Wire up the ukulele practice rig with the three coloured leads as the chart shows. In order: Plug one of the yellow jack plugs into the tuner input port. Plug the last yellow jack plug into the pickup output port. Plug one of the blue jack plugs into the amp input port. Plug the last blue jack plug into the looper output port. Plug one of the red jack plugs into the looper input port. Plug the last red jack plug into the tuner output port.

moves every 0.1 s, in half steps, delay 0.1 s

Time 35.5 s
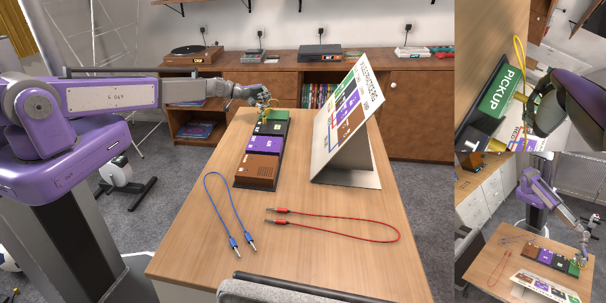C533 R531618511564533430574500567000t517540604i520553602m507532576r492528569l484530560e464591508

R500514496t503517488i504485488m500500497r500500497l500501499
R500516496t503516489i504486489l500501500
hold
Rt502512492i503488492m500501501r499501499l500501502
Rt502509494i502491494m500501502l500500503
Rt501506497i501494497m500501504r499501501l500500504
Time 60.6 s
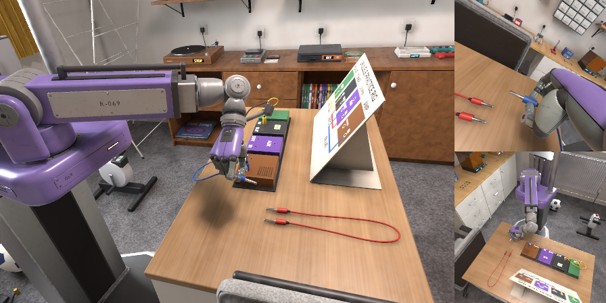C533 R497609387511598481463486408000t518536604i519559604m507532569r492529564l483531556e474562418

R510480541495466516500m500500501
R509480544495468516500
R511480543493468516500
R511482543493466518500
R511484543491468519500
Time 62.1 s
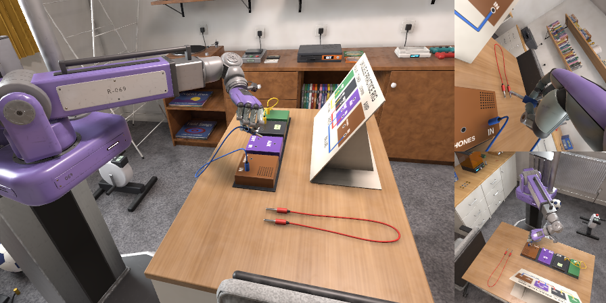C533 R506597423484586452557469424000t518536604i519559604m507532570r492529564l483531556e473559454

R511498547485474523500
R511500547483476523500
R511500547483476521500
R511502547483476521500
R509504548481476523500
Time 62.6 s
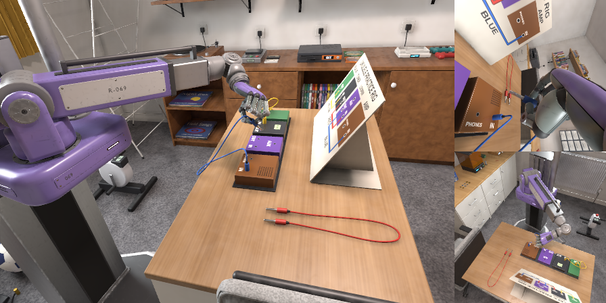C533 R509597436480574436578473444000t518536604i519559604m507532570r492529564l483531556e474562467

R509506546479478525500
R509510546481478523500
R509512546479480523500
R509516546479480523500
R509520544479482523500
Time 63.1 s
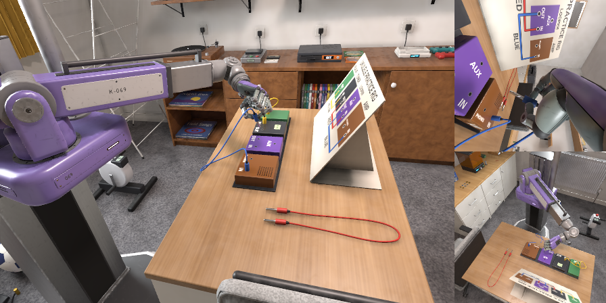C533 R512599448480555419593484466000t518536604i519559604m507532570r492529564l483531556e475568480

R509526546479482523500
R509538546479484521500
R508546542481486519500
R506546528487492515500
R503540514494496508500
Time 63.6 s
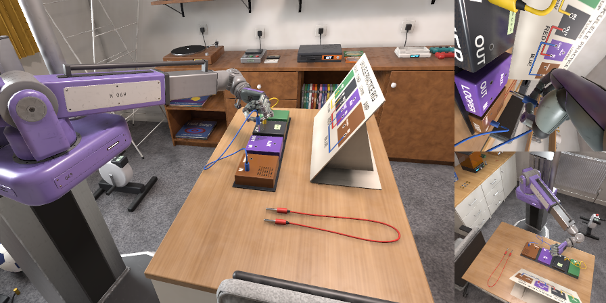C533 R515608460483534408598498482000t518536604i519559604m507532570r492529564l483531556e477581493

R500524504
hold
R498500498
Rt501509494
hold
R498504500
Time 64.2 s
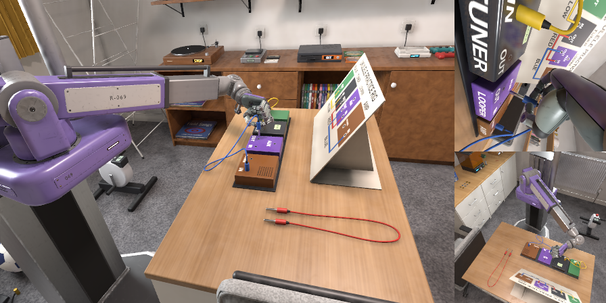C533 R515612461484533407598500483000t518536604i519559604m507532570r492529564l483531556e477586495

R496510502
R496514502
R498512500
R500512498
R500514498
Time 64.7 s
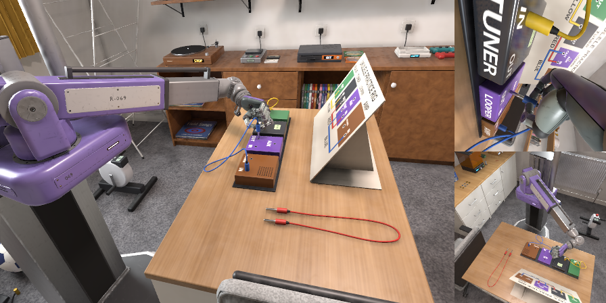C533 R515615462484533407598500483000t518536604i519559604m507532570r492529564l483531556e477588495

R500514500
R500514500
R498518500
R498522498t501510494i502489494l501500501
R500524498t502512492i503487492
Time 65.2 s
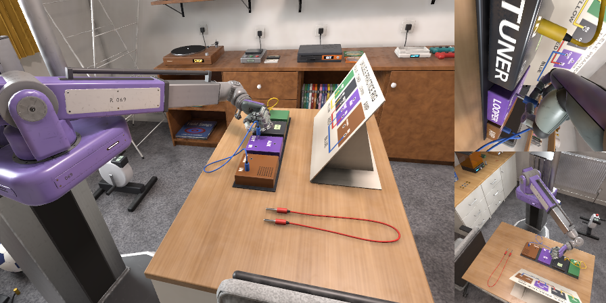C533 R515619462484533407598500482000t518536603i519559604m507532570r492529564l483531556e477592496

R500524498t502514490i503485490
R500526496t504516489i504484489
R498522496t505518487i504483488
R498518496t506520485i504482488
hold
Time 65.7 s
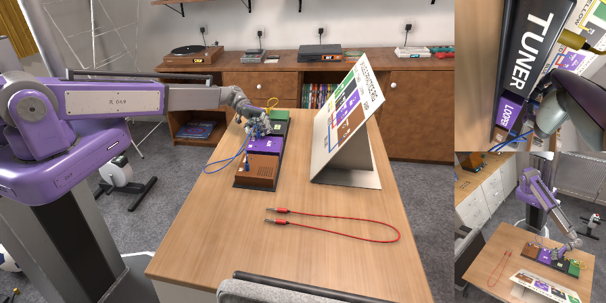C533 R515624462484533407598499482000t516537604i519558603m507532570r492529564l483531556e477596496

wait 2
R500500496t503511493i502490495r500500499l500500501
Rt500499500i500500499r500500501l501500500
R500500498i500501500r499500500l501500500
Rt500499500r500500499l501500500
Rt500499500i500501500r500500499l499500500
R500498496t500498500l499500500
Rt500494500i499504501m500500501r500500501l500500501
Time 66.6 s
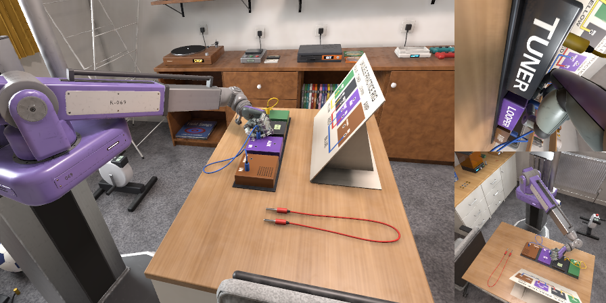C533 R515625462484533407598500482000t516536604i519560603m507532570r492529564l483531555e477597496

Rt500492501i498507502m500501508r499501506l500500506
Rt502494501m500501506l500501510
Rt502498500i500503501m499503511l500500507
Rm499502506r500501507l500500506
Ri500499500m499502506r500501507l500500505
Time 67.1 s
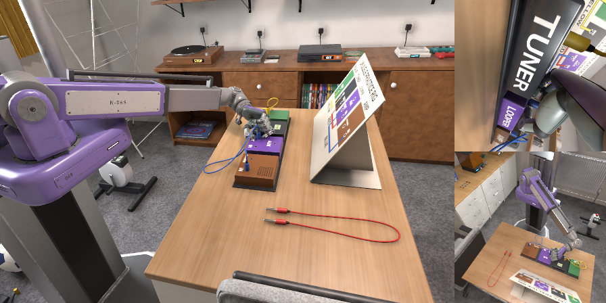C533 R515625462484533407598500482008t517528605i518567605m507534579r492530571l482531563e478597496

R500498498m500501503r500501504
Rm500501503r500501503l500502505
R502484498m500501503
R502462496m500501503l500501502
R500458494t500504500i501497500l500501501
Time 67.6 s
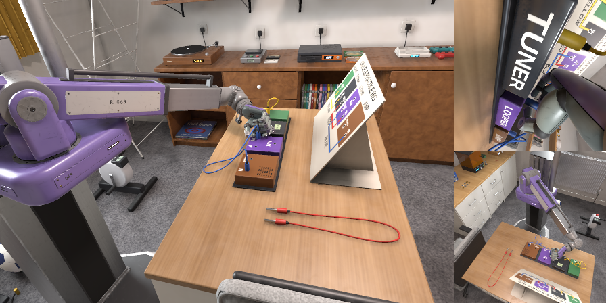C533 R515623462484533407598500482008t518529604i518566605m506536585r492531578l482532570e478596496

R498476496t500505500i501495500
Ri501495499
Ri500495499
Rt500502500i500495499
R500498498i501495499
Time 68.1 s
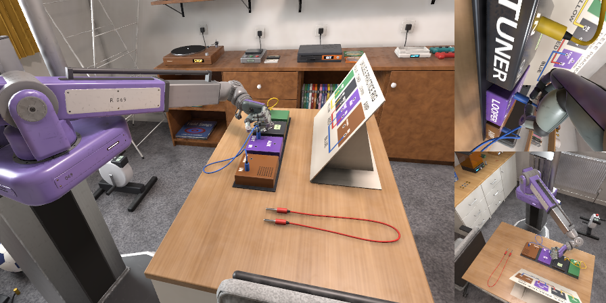C533 R515618461484533407598500483000t518534604i519560604m506536586r492531578l482533570e478591495

Rt500503500i501495499
Rt500503500i501495499
Ri500496499
Rt501506496i501494496m500500499r500500498l501500499
Rt502515490i503487490m500498496r500499496l501499496
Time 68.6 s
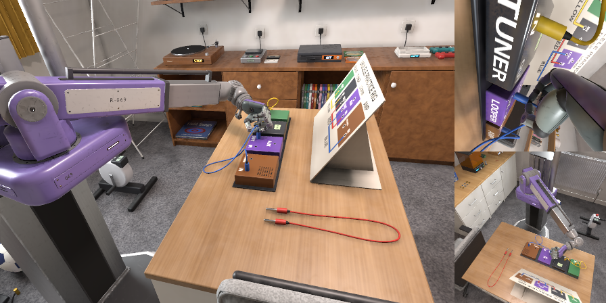C533 R515618461484533407598500482000t517536605i519555604m506536586r492531578l482533570e478591495

Rt503521485i505483485
Rt503519487i504485488m500498496r500499496l502499496
Rt503519487i504485488m500498496r500499496l502500496
Rt503521486i504484487m500499496r500499496l501500496
Rt503522484i504483485m500499496r500499496l501499496
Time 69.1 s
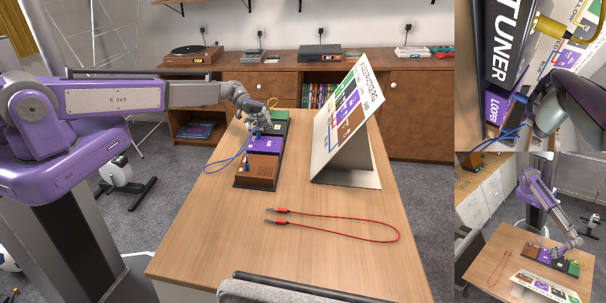C533 R515618461483533407598500482000t517538604i520553602m507533580r492530573l484531564e478591495

Rm500499496r500499496l500499496
R498502498m500499496r500499496l500500496
R498508498m500499496r500499496l500500497
R500512498i504482485m500499496r500499496l500500498
R500514500
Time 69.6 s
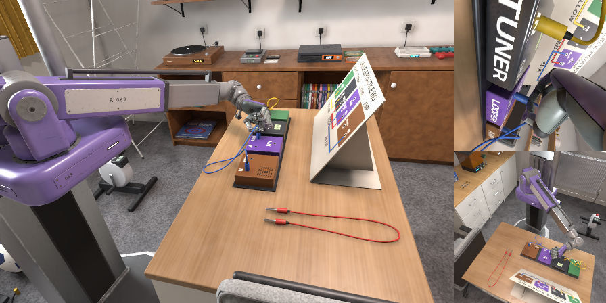C533 R515619461484533407598499482000t517539604i520552602m507532574r492528567l483531558e478591495

R500516498m500500497r500500497
hold
R500516498
Rt504521483m500501498r500501498
hold
R500512498t504519486i504484487m500500501r500501499l500500501
R500504498t502508493i501495496m500500503r499501504l501499504
R502502498t501496499i499508502m500502509r499501506l500501508
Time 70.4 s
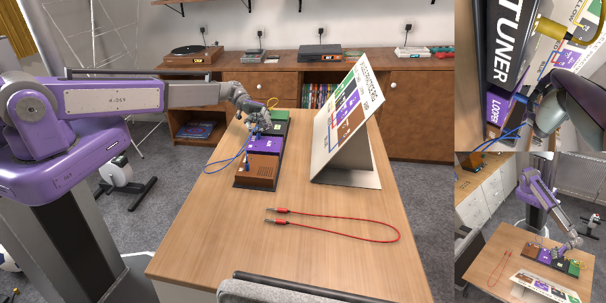C533 R515619461484533407598499482000t517539604i520553602m507533570r492529565l483531557e478592495

Rt500492500i498514503m500502510r499502512l499502512
R500500498t500490502i498515504
Rt501490502i499509502m500501504
Rt501496500i500502501m500501503
Rt501500499i500499500m499501503l500500502
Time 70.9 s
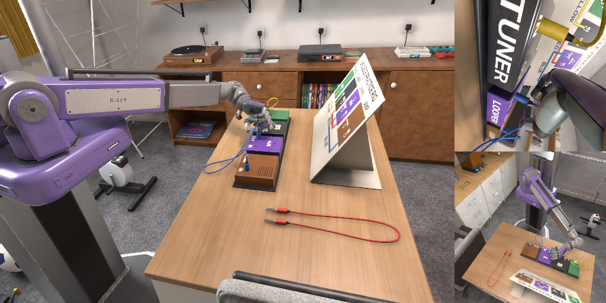C533 R515619461484533407598500483007t517529605i518567605m507534581r491531577l482532569e478592495

Rm499502505
R506482500t500502499m500501503
R516450505502498502500m500501503
R524434503510494505500
R525442490519486511500
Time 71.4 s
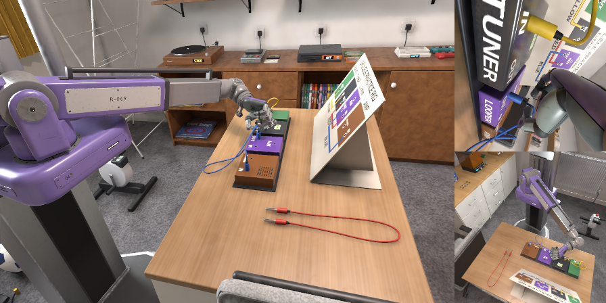C533 R517614462484533407599500483008t518529604i518567605m506536586r491531578l481532571e479587496

R523456479525480515500
R520466473529478516500
R520472473529478516500
R522474473529478516500
R522476471529478516500
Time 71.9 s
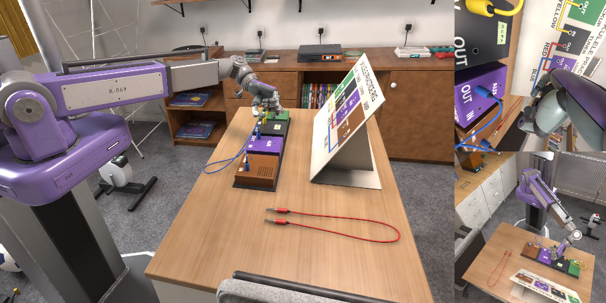C533 R524604458493552415599516501007t518529604i518567605m506536587r491531578l481532571e480567483

R522480469529480514500
R522482467531480514500
R522484469531478514500
R524488467529478516500
R526492464529478516500
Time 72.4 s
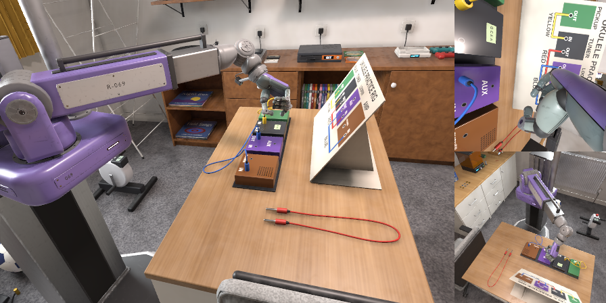C533 R530600451499572431593526526007t518529604i518567605m506536587r491531578l481532571e484553463

R518496473523484513500
R507496486
R500498496504498500500
hold
hold
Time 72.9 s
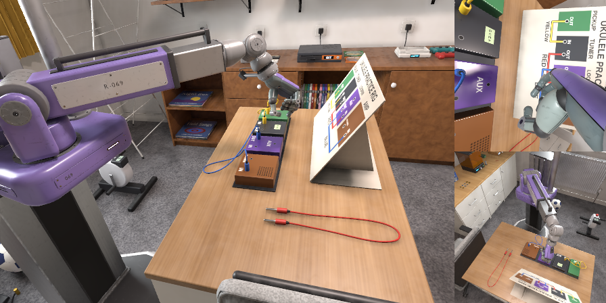C533 R534599446500582443587529541007t518529604i518567605m506536587r491531578l481532571e489548451

B501497500
B502488500
B505476500
R498496494 B507465500
B509455500
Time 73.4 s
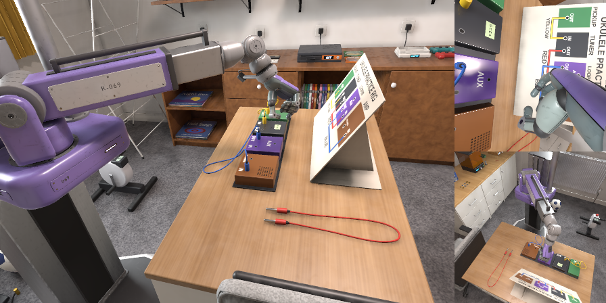C533 R533599441500582443587529541007t518529604i518567605m506536587r491531578l481532571e487548445

B511446500
B512441500
B512439500
B512439500
B511442500
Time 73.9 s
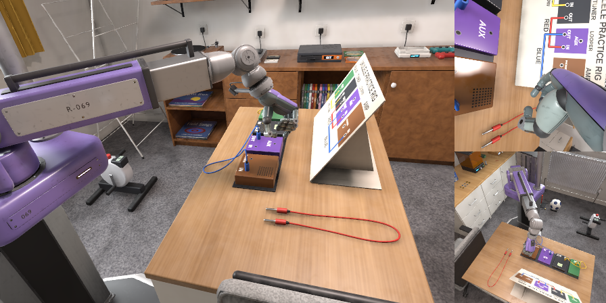C533 R526599412500582443587529541007t518529604i518567605m506536587r491531578l481532571e481548416

B510448500
B509456500
B506466500
B504478500
B502490500
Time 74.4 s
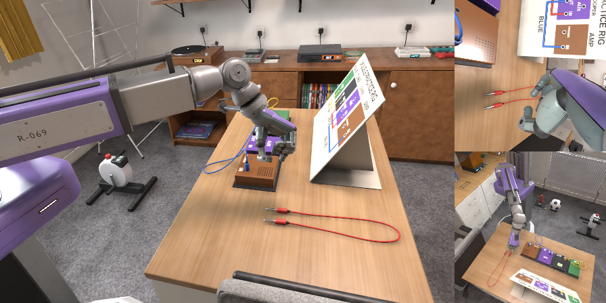C533 R520599386500582443587529541007t518529604i518567605m506536587r491531578l481532571e474549391

hold
hold
hold
hold
hold
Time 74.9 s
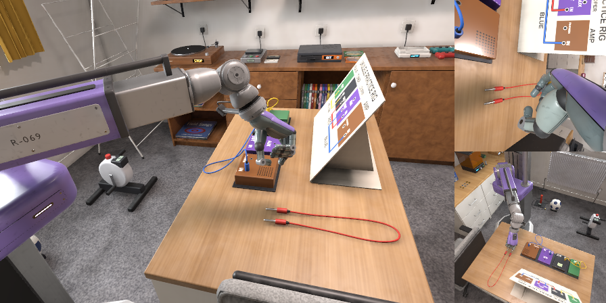C533 R519599384500582443587529541007t518529604i518567605m506536587r491531578l481532571e474548388

hold
R509500485512492507500
R518504471523482513500
R522508465529478516500
R522514469529478516500
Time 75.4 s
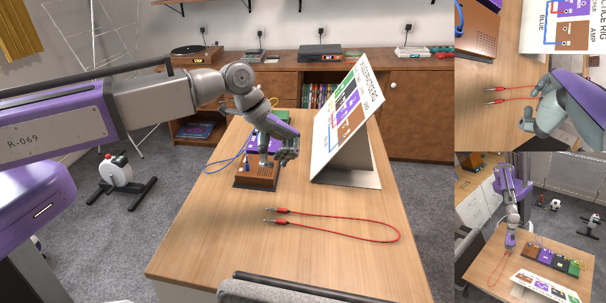C533 R521600381499586450583529548007t518529604i518567605m506536587r491531578l481532571e477547382

R520518471529480516500
R518524473529480516500
R515528475531480516500
R513528479529480516500
R511530481529480516500
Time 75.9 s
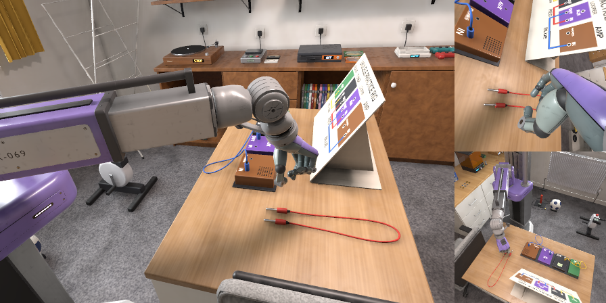C533 R526606375492596473566525571007t518529604i518567605m506536587r491531578l481532571e489551362

R509534483529480516500
R509536483529480516500
R507536488529478516500
R505536490529478516500
R503542490529480516500
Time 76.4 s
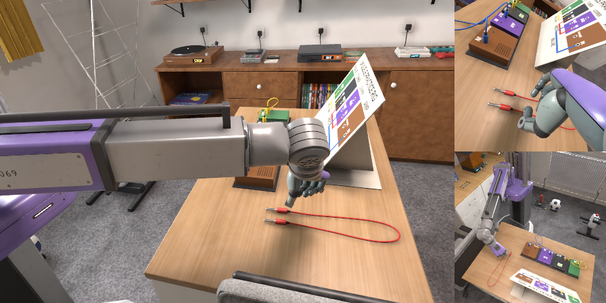C533 R529616372481598496548513587007t518529604i518567605m506536587r491531578l481532571e503562347

R504552492523484513500
R502556494517488511500
R500538496510494507500
hold
hold
